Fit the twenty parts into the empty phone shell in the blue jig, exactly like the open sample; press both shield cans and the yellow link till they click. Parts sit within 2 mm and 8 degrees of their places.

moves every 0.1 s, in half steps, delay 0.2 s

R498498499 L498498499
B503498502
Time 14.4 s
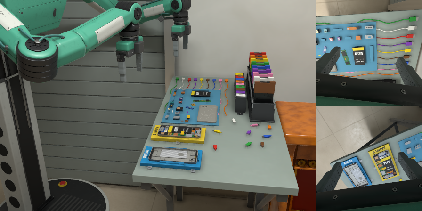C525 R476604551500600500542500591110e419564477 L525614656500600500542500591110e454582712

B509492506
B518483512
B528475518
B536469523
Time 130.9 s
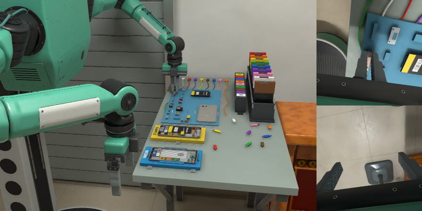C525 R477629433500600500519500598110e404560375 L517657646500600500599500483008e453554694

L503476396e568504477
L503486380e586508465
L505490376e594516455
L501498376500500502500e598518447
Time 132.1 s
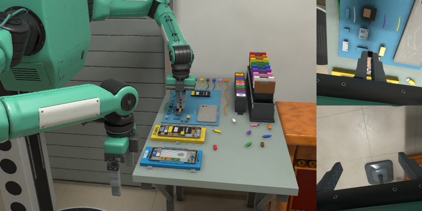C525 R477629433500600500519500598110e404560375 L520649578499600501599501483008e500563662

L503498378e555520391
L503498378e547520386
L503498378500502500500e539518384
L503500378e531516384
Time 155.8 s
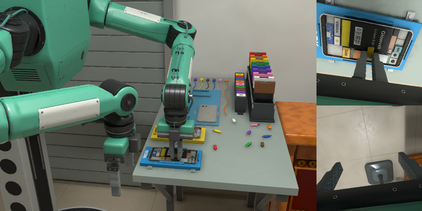C525 R477629432501600500519500598110e404560375 L511657500500600501598501482011e520579589

hold
L498498502498500500504
hold
hold
hold
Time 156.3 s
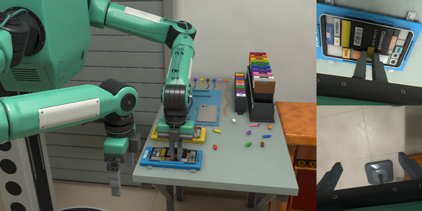C525 R477629432501600500519500598110e404560375 L511658500500600501598501482012e520579589

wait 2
L500492502
L500480502
L500478502
L498486502
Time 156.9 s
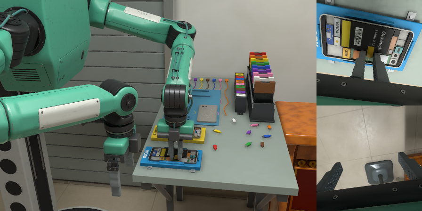C525 R477629432501600500519500598110e404560375 L511657500499600500598501482015e520579590

hold
L498498502
hold
L498500502500500500485
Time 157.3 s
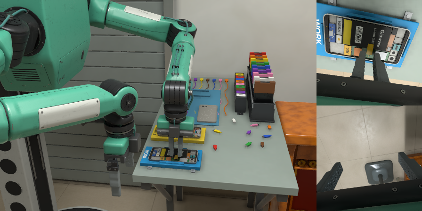C525 R477629432501600500519500598110e404560375 L511654500499600500598501482015e520578590

L498504504
L498506504
L498508504
L498508504
L498506502
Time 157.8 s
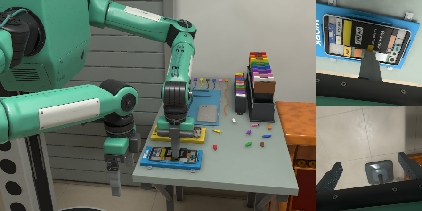C525 R477629432501600500519500598110e404560375 L511655501499600501598501482000e520578590

L500504502
L498504502
hold
hold
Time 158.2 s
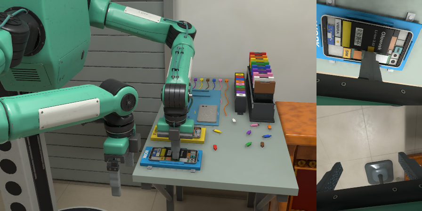C525 R477629432501600500519500598110e404560375 L511657501499600501598501482000e520579590

L498504502
L500506502
L500510502
L498512502
L498512504
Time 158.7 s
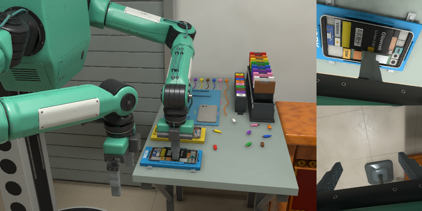C525 R477629432501600500519500598110e404560375 L511657501500600500598501482000e520579590

hold
hold
L498506504
L498502504
L498500502
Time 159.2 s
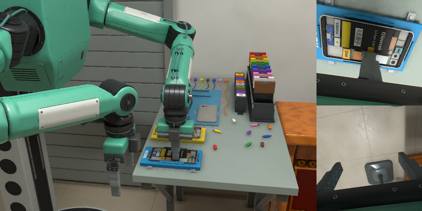C525 R477629432501600500519500598110e404560375 L511658501500600500598500482000e519580590

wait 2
L498498502
L498496502
L500488504
L500480504
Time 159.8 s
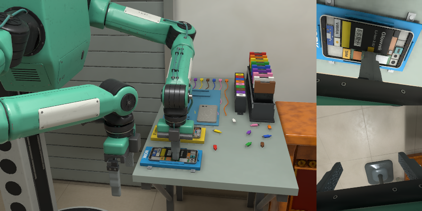C525 R477629432501600500519500598110e404560375 L511657501499600501598501482000e520580590

L498484502
hold
hold
hold
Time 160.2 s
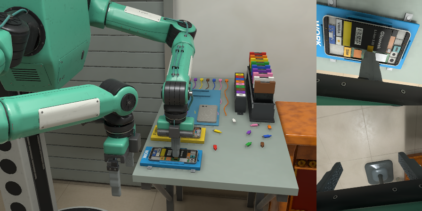C525 R477629432501600500519500598110e404560375 L511655501499600501598501482000e520578590

L500486522500500500532
L504474548e510474544
L507472582e509470576
L509480608
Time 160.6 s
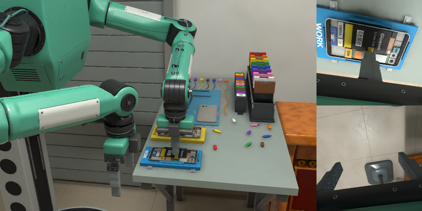C525 R477629432501600500519500598110e404560375 L511653504499600501598501482008e520578592

L509488626500498500500
L509494630
L509498630
L511498630e467478618
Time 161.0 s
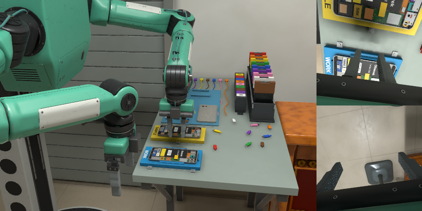C525 R477629433501600500519500598110e404560375 L513650527500600500598500483032e521573613

L511498628e459474618
L511500628e451474614
L509500630502498500500
L511498630
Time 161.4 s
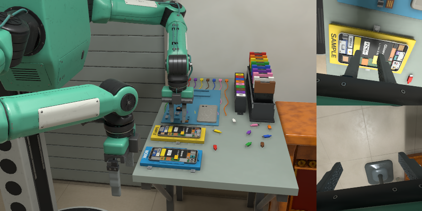C525 R477629432501600500519500598110e404560375 L516649554500600500598500483032e513568639

L511500630
L509504628
L509512614
L507518594e443486553
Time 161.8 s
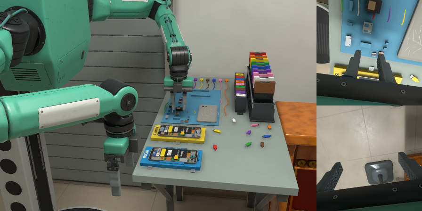C525 R477629433501600500519500598110e404560375 L518650581500600500599500484032e499564663

L505528564
L502534538
L500524516
hold
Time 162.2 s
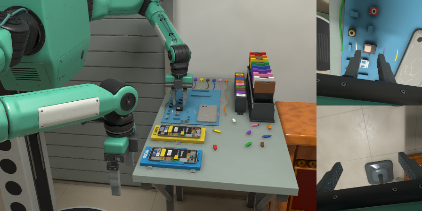C525 R477629433501600500519500598110e404560375 L519655599500600500599501484032e486561676

L498500500
hold
hold
hold
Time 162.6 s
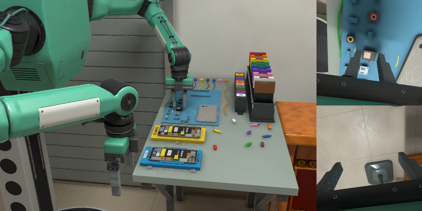C525 R477629433500600500519500598110e404560375 L519657600500600501599500484032e485562676

L498498498
hold
L498498498
hold
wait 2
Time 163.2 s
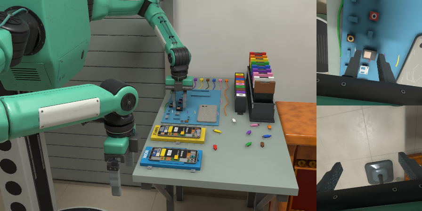C525 R477629433500600500519500598110e404560375 L519657600500600501599500484032e485562676

L498500500
L500502500500504500500
L500506500
L498508500
L498508502
L498506502
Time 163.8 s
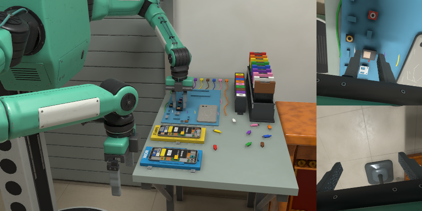C525 R477629433501600500519500598110e404560375 L520658600500600501598501482032e486562676

hold
hold
hold
L498498500500500500497
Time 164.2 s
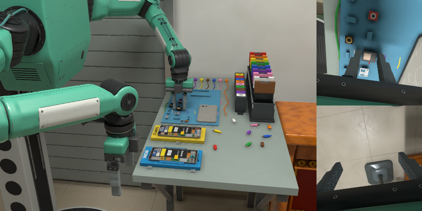C525 R477629433501600500519500598110e404560375 L520659600500600501598501482032e486563675

L498498500500500500496
hold
L498498500500500500497
hold
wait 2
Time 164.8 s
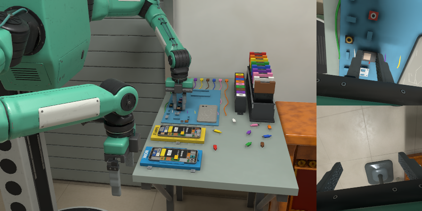C525 R477629433501600500519500598110e404560375 L519659600499600501598501482027e486563675

hold
L498488502
L498476498
L494466480
L486462456
L479468424e546498462
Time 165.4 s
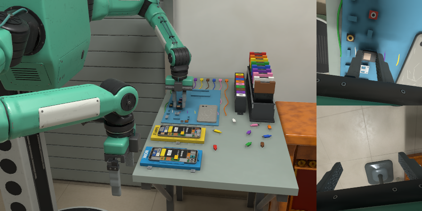C525 R477629433501600500519500598110e404560375 L519656599499600501598501482027e486562676

L471476398e567506439
L469486382500500500500e577518419
L467492376e577526405
L463496376e573528395
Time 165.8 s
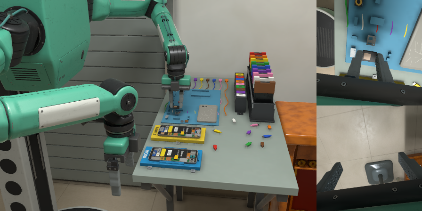C525 R477629433500600500519500598110e404560375 L515650581500600501598501482027e494562668

L463498376e567528387
L465500376e559528385
L465498376e549530378
L465498376e541526374
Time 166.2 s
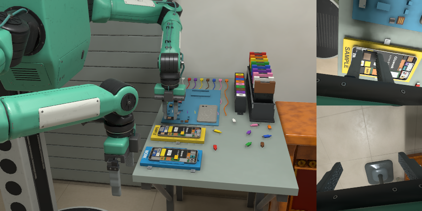C525 R477629433500600500519500598110e404560375 L508650555500600501598501482027e510568646

L465498378
L465500378
L465502380
L469508394
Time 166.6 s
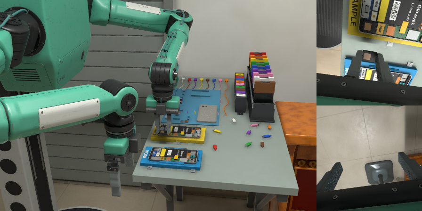C525 R477629432500600500519500598110e404560375 L501650528500600501598501482027e519574619

L475516414e495520406
L483526442e493518436
L490530466
L496520488
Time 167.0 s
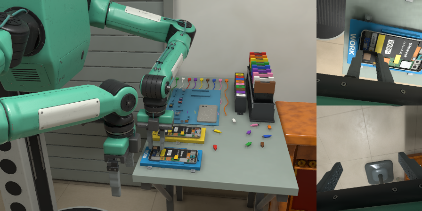C525 R477629432501600500519500598110e404560375 L495652506500600502598501482027e520579595

hold
L498498502
hold
hold
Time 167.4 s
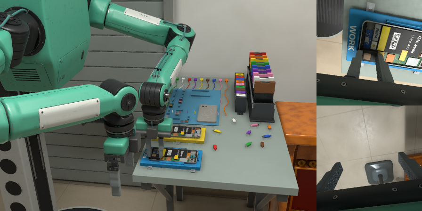C525 R477629432501600500519500598110e404560375 L494656503500600501598501482027e519582589

hold
L500498504
hold
L498498504
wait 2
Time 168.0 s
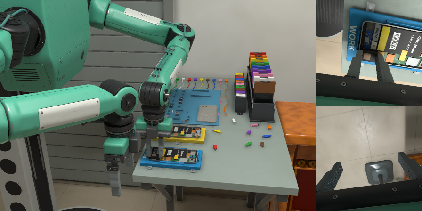C525 R477629432501600500519500598110e404560375 L494656503500600501598501482027e519582590

hold
L500500502
L500502500
L500504500
L498506502
hold
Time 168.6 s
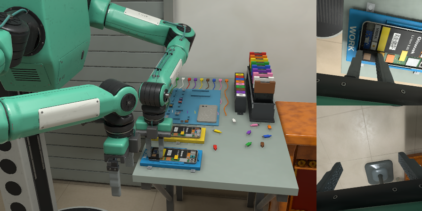C525 R477629432501600500519500598110e404560375 L495656503500600501598501482027e519582590

hold
L500498502
hold
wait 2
L498496502
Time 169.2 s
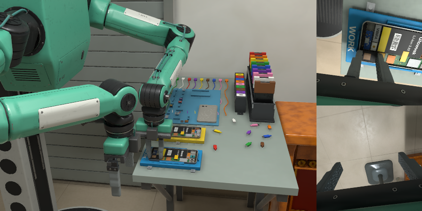C525 R477629432501600500519500598110e404560375 L495657503500600501598501482027e519582590

L498494502
L500496502
L500502502
hold
hold
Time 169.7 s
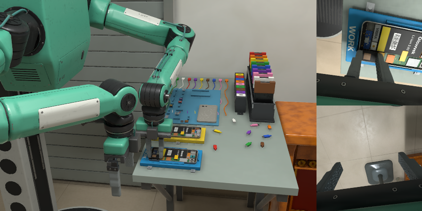C525 R477629432501600500519500598110e404560375 L495657503500600501598500482027e519582590

hold
L498498502500500500504
hold
hold
hold
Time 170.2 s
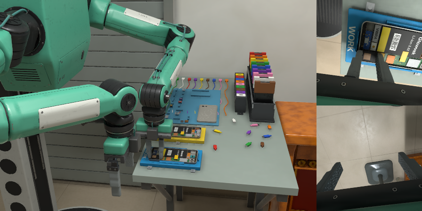C525 R477629432501600500519500598110e404560375 L495657503500600501598501482029e519582590

L498492502
L498480502
L500476502
hold
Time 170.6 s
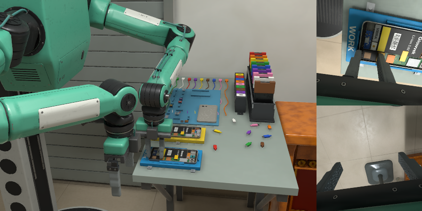C525 R477629432501600500519500598110e404560375 L495656503500600501598501482031e519582590

hold
hold
hold
L498498508500500500469
L498498514
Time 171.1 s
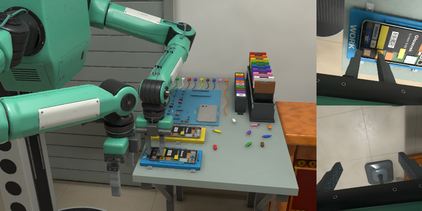C525 R477629432501600500519500598110e404560375 L495654503500600501598501482031e519581590

L500506516
L500514512
hold
L500502502
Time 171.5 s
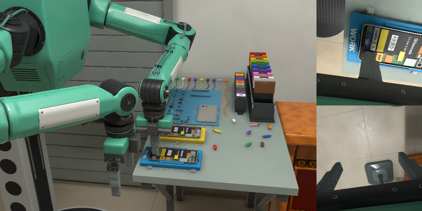C525 R477629432501600500519500598110e404560375 L495655505500600501598501482000e519581592

hold
hold
L498502502
L498506502
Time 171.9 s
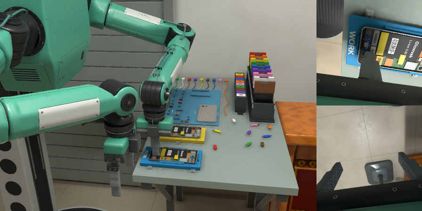C525 R477629432501600500519500598110e404560375 L495656506499600501598501482000e519582592

L498506502
L498506502
hold
hold
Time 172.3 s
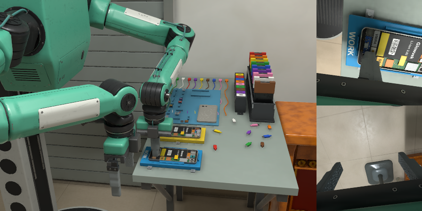C525 R477629432501600500519500598110e404560375 L495657506499600501598501482000e519582592

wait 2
L500500500
hold
L500502500
hold
L498504500
L498502500
L498496502
L498488502
hold
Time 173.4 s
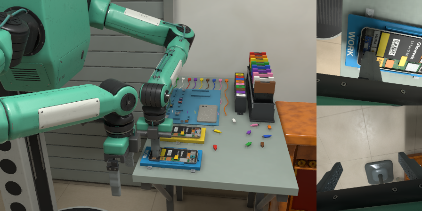C525 R477629432501600500519500598110e404560375 L495658505500600501598501482000e519583592

hold
hold
L500498502
L500496500498500500540
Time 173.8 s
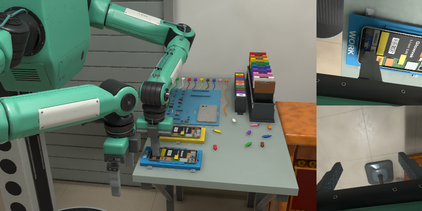C525 R477629432501600500519500598110e404560375 L495656505500600501598501482000e519582592

L498490494
L494484488
L494488486
L496498490
